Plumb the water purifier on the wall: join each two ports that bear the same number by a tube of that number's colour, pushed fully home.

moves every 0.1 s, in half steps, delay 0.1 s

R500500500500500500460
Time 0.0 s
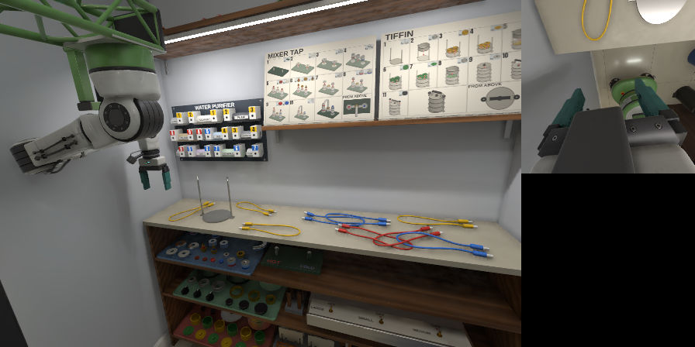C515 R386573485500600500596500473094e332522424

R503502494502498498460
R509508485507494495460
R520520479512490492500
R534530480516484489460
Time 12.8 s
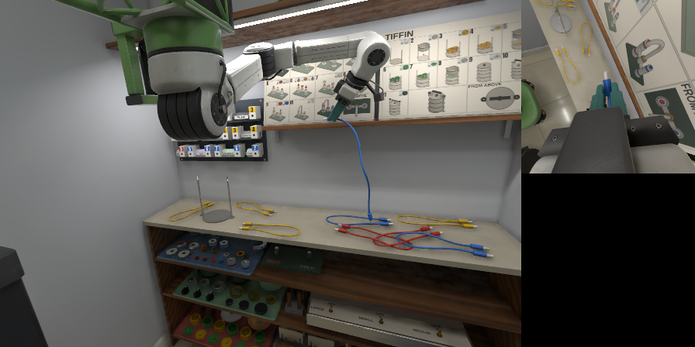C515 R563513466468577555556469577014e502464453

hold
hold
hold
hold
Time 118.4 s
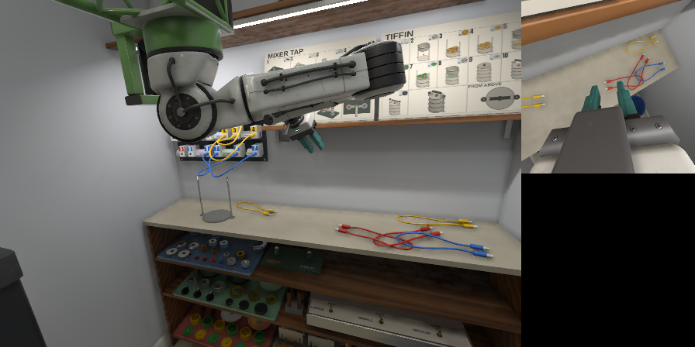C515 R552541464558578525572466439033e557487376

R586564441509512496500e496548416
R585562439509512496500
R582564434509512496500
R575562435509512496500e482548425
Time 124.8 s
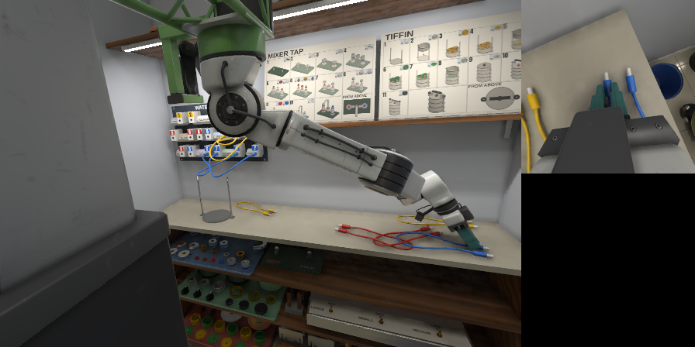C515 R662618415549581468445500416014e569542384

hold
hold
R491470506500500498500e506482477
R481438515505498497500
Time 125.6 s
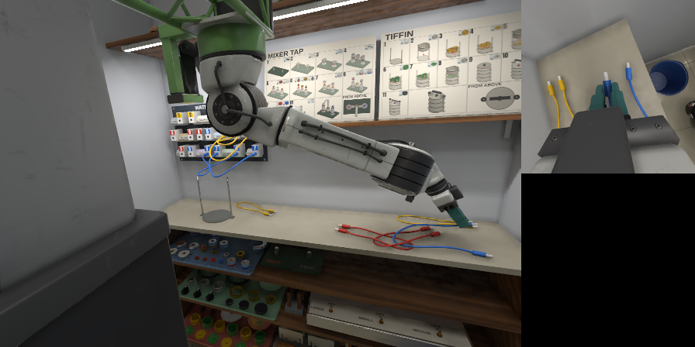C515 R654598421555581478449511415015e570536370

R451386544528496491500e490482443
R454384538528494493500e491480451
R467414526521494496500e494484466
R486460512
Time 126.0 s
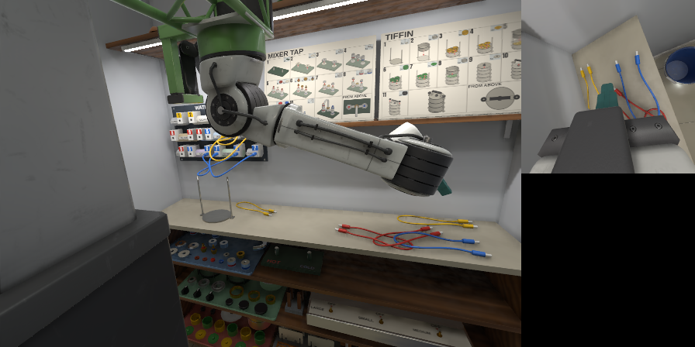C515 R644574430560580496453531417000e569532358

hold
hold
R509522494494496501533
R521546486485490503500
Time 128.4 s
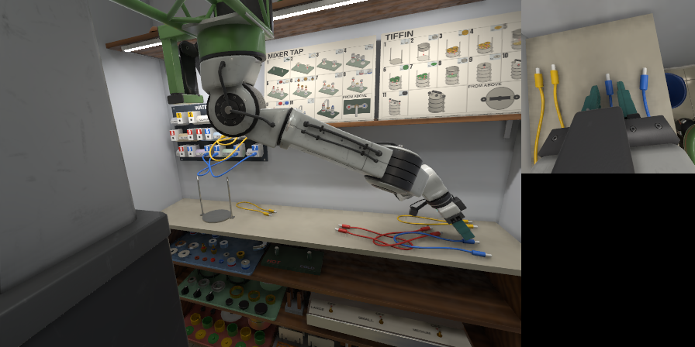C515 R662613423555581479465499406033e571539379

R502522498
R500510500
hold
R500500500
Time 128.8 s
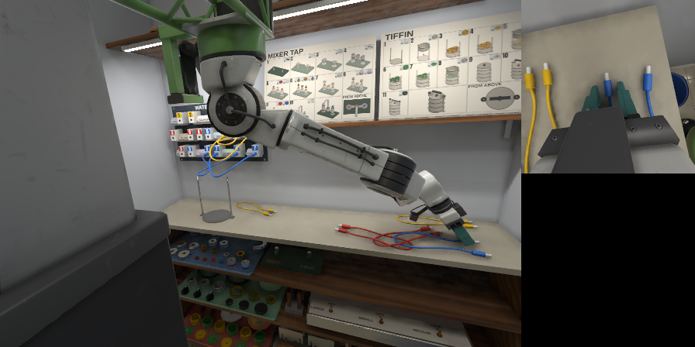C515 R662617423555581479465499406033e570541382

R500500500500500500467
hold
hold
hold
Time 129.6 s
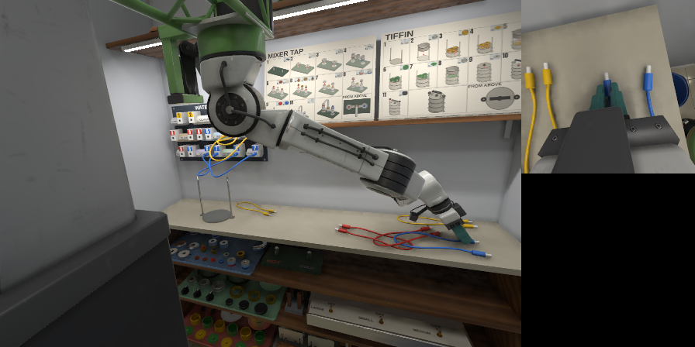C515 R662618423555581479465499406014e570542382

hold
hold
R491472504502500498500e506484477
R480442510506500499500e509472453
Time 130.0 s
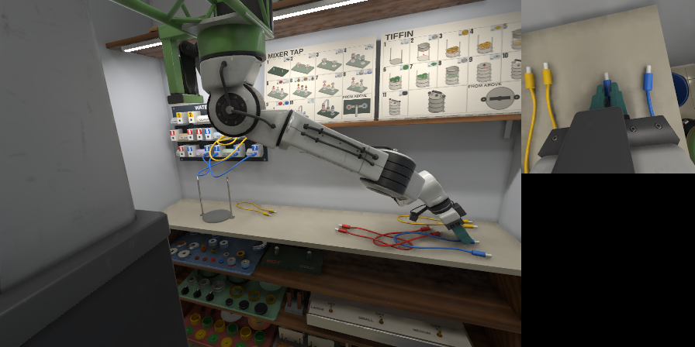C515 R661616424555581479465500406014e570540380

R462416517512498500500e505468432
R448406527520498502500e500470425
R443398530524498502500e494472426
R443398532526496503500e492474433
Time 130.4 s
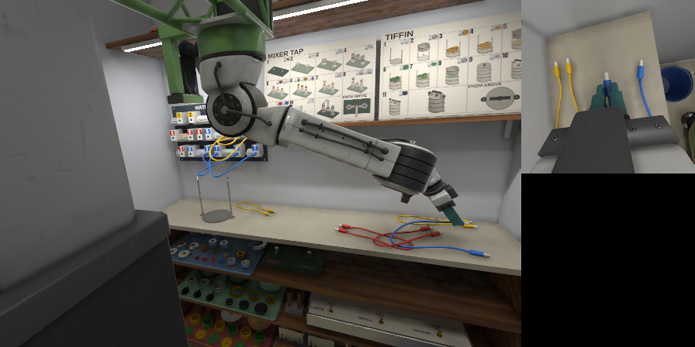C515 R653599428555582489466510406014e571535369

R445394530527496499500e491478441
R447392531527498499500e489480449
R449390531525498497500e493480462
R454390530523500494500e495480471
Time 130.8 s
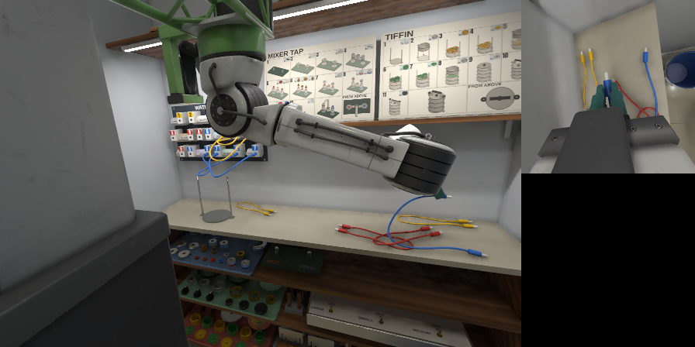C515 R641577434556583506469528409014e569531356

R456388526522502492500e498478477
R461386523518502491500e501474484
R468382516516502493500e505464487
R476382508513502494500e508458491
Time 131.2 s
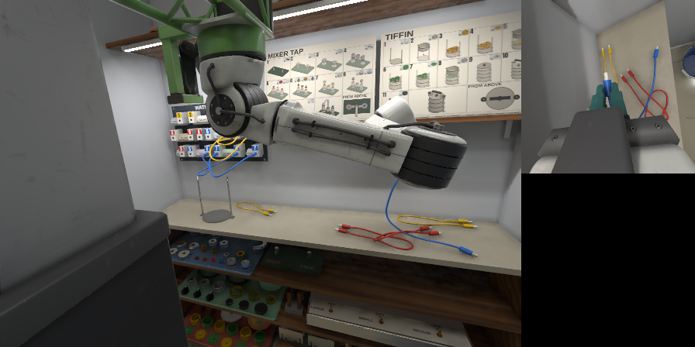C515 R632553439561578517470542415014e568526350

R486380501511502494500e508452489
R494380499511502494500e509446494
R500378500511504494500e512442502
R502378502510504492500e513440508
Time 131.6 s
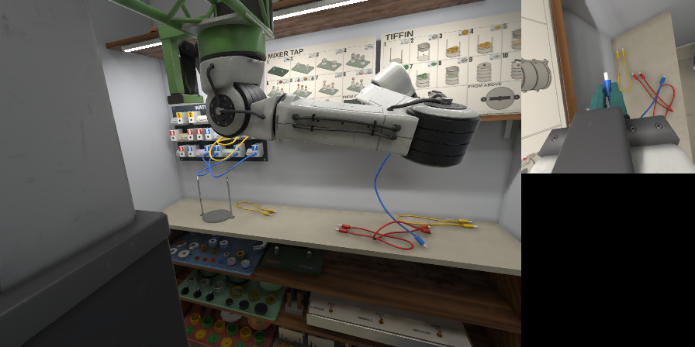C515 R629524439565573523470552420014e571513349

R503384505508504489500e512440512
R503396505506504491500e510442512
R501422504503504493500
R500448502
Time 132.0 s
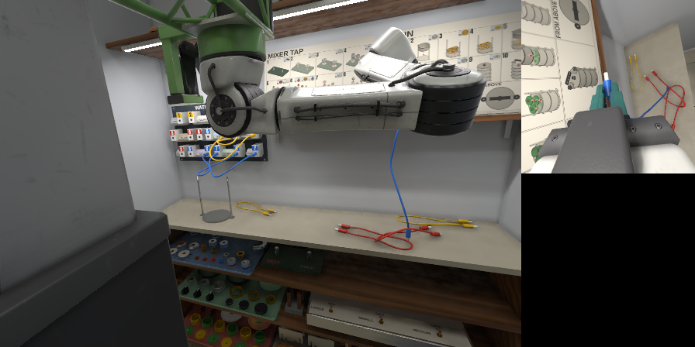C515 R630502440570567524472557423014e573501351

R500472500
hold
hold
hold
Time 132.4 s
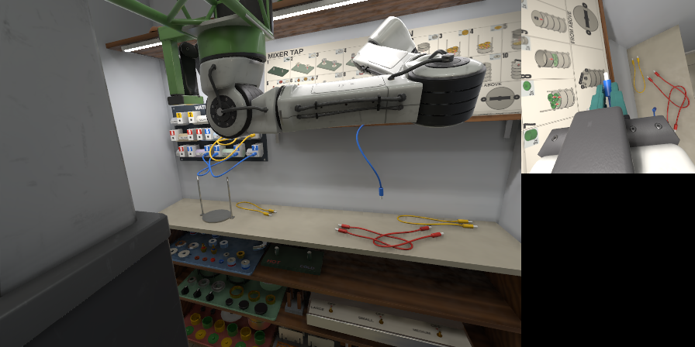C515 R630499440570567524472558423014e573499352

hold
hold
R500502500
hold
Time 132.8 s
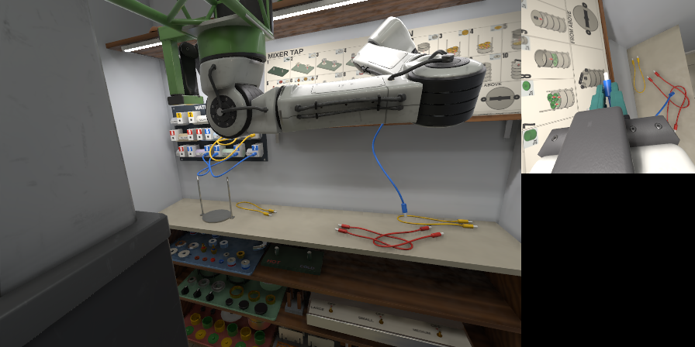C515 R630499440570567524472558423014e573499352

hold
hold
hold
hold
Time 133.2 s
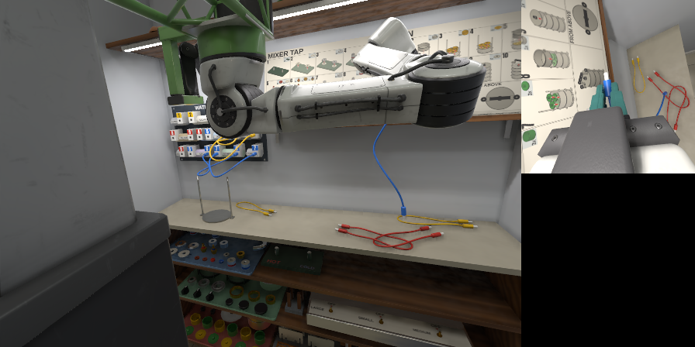C515 R630499441570567524472558423014e573500352

hold
hold
hold
hold
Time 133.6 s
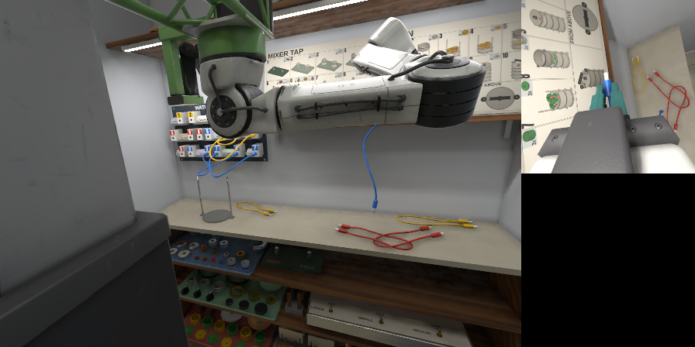C515 R630499441570567524472558423014e573500352

hold
hold
hold
hold
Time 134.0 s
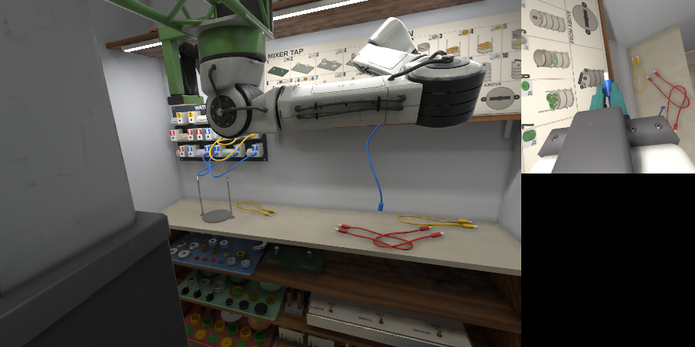C515 R630499441570567524472558423014e573500352

hold
hold
hold
hold
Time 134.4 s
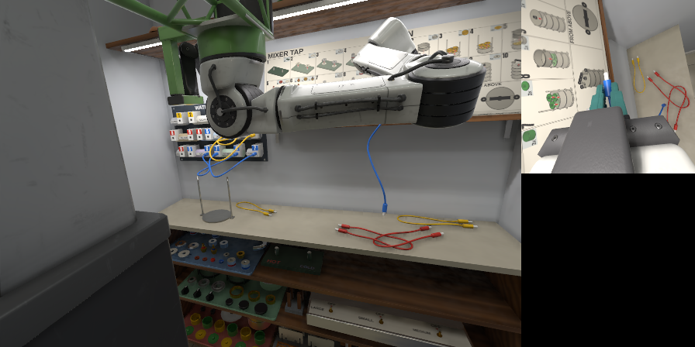C515 R630499441570567524472558423014e573500352

hold
hold
hold
hold
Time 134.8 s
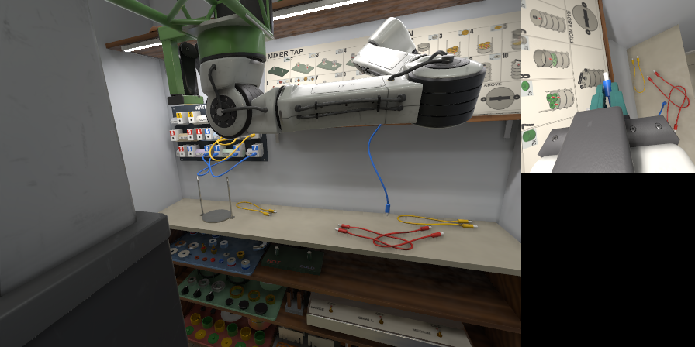C515 R630499441570567524472558423014e573500352

hold
hold
hold
hold
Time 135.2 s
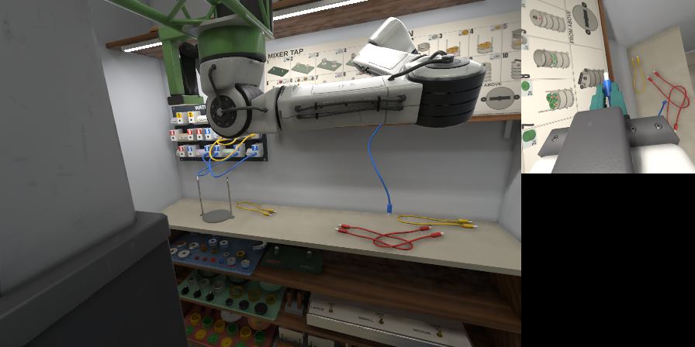C515 R630499441570567524472558423014e573500352

hold
hold
hold
hold
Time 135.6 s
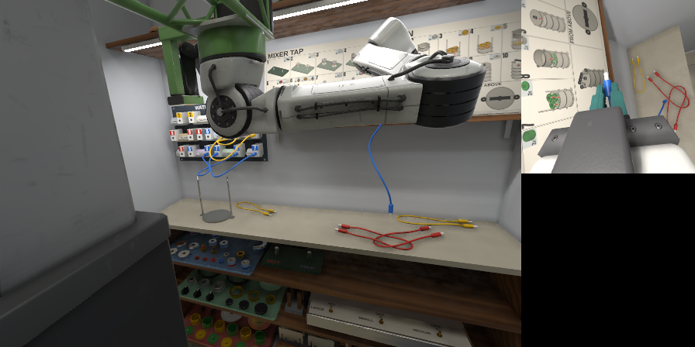C515 R630499441570567524472558423014e573500352

hold
hold
hold
hold
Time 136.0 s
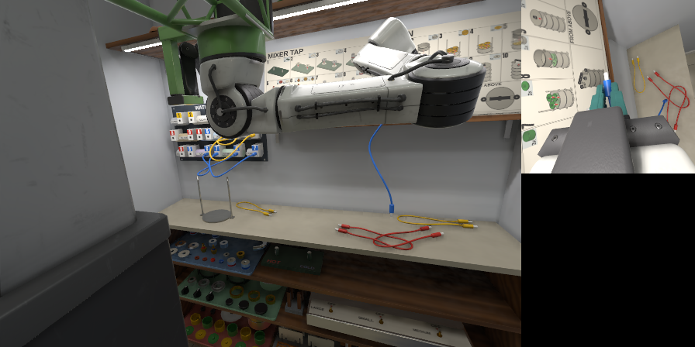C515 R630499441570567524472558423014e573500352

hold
hold
hold
hold
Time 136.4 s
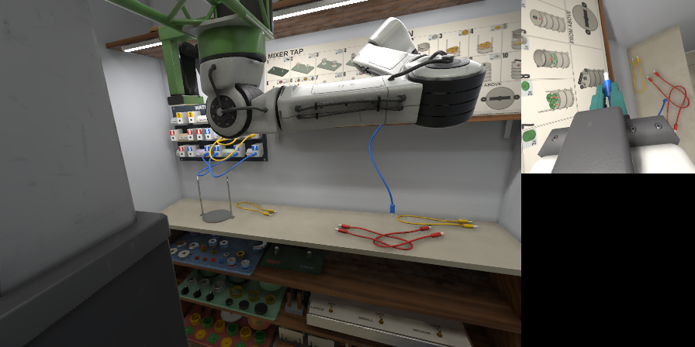C515 R630499441570567524472558423014e573500352

hold
hold
hold
B498503500
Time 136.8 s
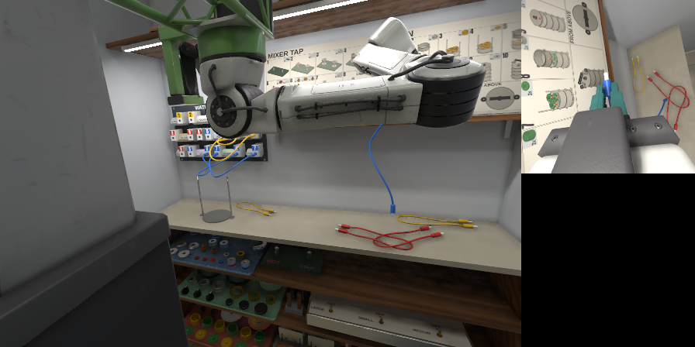C515 R630499441570567524472558423014e573500352

B494511500
B489521500
B484529500
B480535499
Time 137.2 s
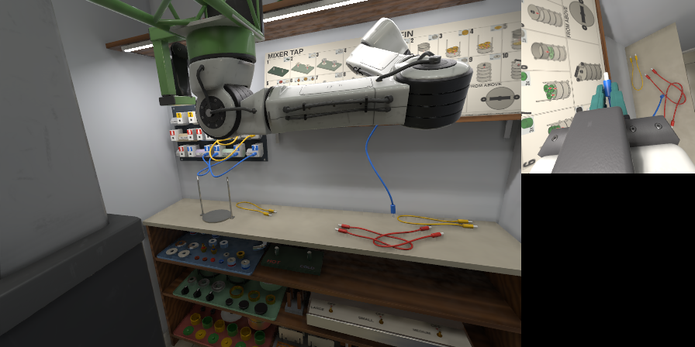C515 R623499440570567524472558423014e567500351

B478539499
B478541500
B479539500
B482534499
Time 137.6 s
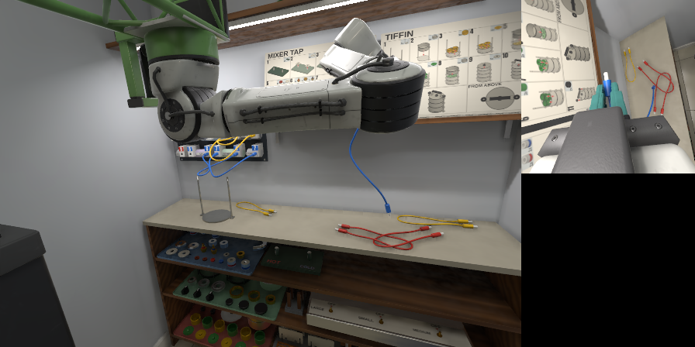C515 R600499436571567524472558423014e543500347

B486527499
B490518500
hold
hold
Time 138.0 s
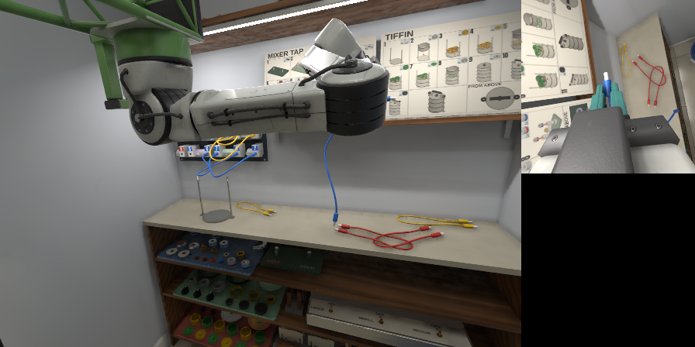C515 R591499434571567524472558424014e534500346

hold
hold
hold
hold
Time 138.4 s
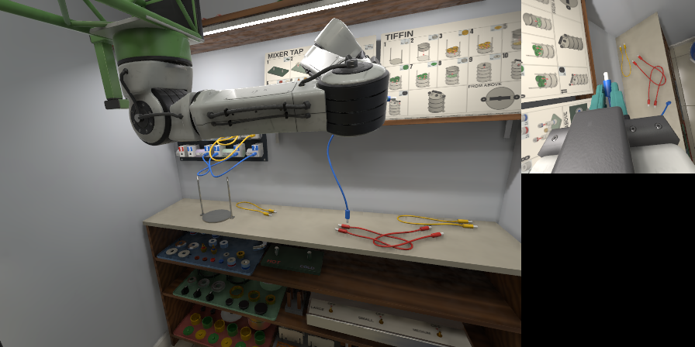C515 R592499434570567524471558423014e534500346

hold
hold
hold
hold
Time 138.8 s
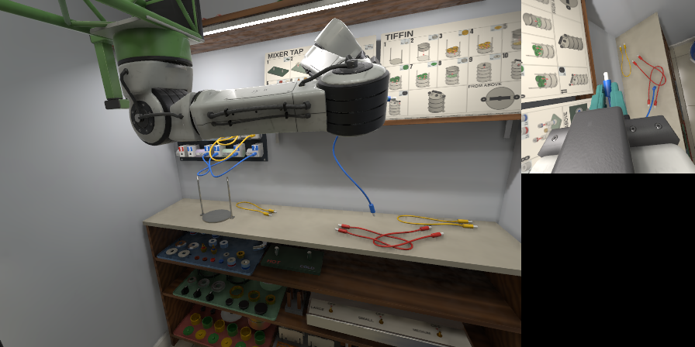C515 R592499434570567524471558423014e534500346

hold
hold
hold
hold
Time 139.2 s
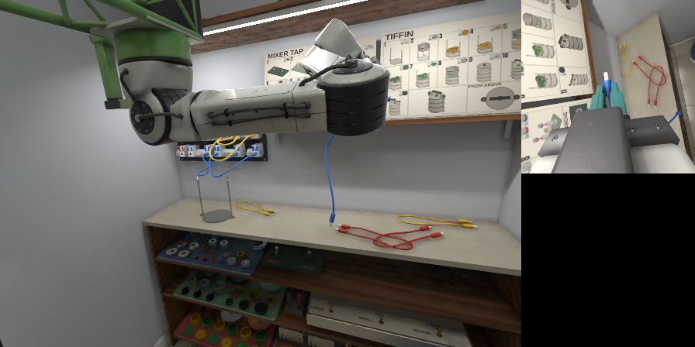C515 R592499434570567524471558423014e534500346

hold
hold
hold
hold
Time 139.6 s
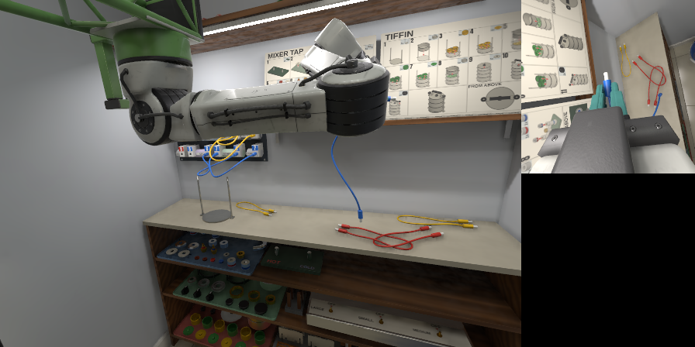C515 R592499434570567524471558423014e534500346

hold
hold
hold
hold
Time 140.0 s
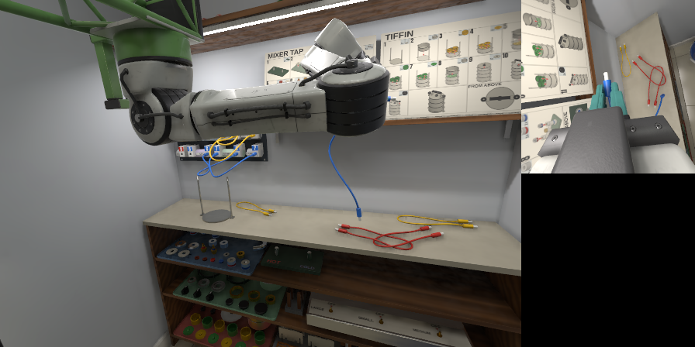C515 R592499434570567524471558423014e534500346

hold
hold
hold
hold
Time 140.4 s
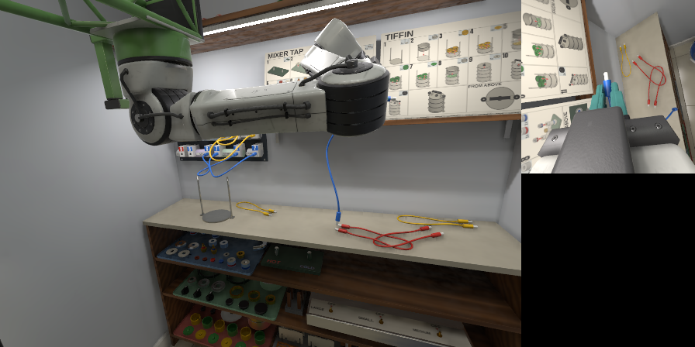C515 R592499434570567524471558423014e534500346

hold
hold
hold
hold
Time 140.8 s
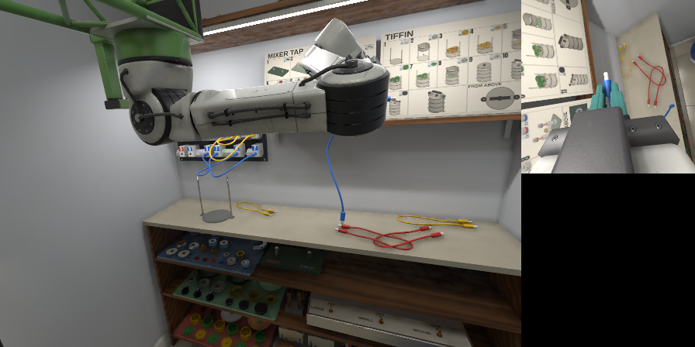C515 R592499434570567524471558423014e534500346

hold
hold
hold
hold
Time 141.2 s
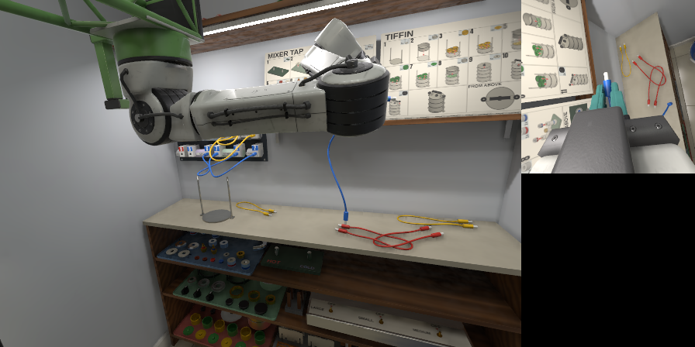C515 R592499434570567524471558423014e534500346

hold
hold
hold
hold
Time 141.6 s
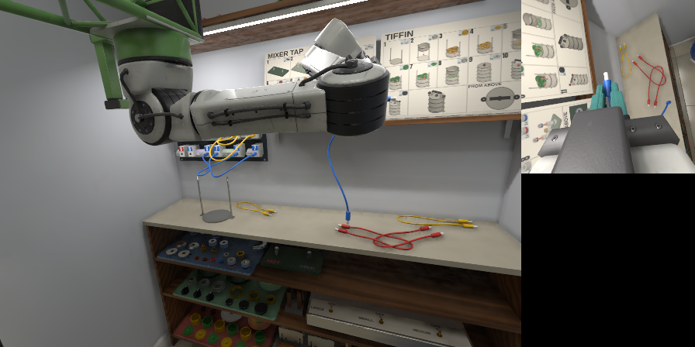C515 R592499434570567524471558423014e534500346

hold
hold
hold
hold
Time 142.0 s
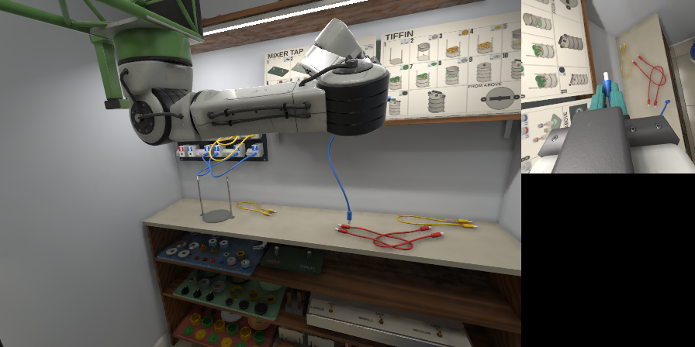C515 R592499434570567524471558423014e534500346

hold
hold
hold
hold
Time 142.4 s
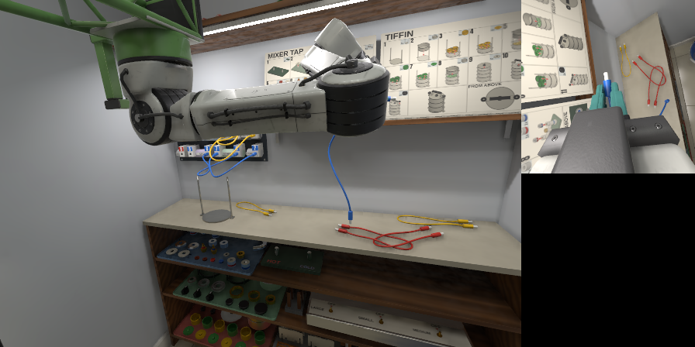C515 R592499434570567524471558423014e534500346

hold
hold
hold
hold
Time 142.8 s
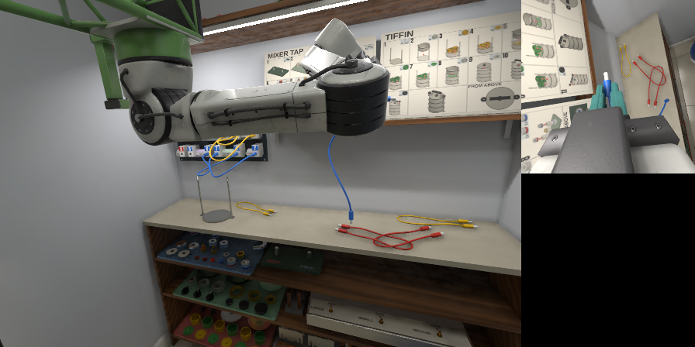C515 R592499434570567524471558423014e534500346

hold
hold
hold
hold
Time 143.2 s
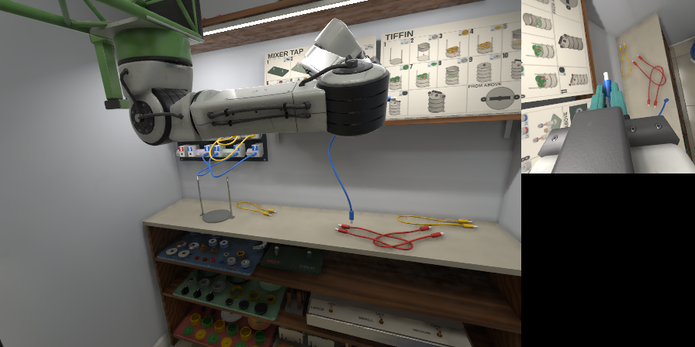C515 R592499434570567524471558423014e534500346

hold
R470494507500496500500
R436490516502490502500
R407488531499478508500
